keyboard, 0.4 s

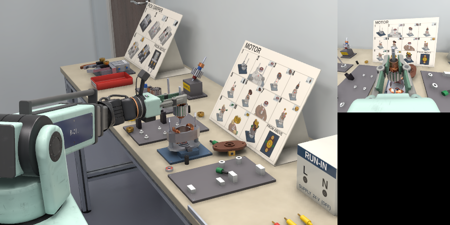R -2 556 1577, 84 4 54, 54 0 -84, 21. Base. Camera 729, -2 36 93, 100 6 0

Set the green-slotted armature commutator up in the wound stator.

> f2 s2 l1 x21
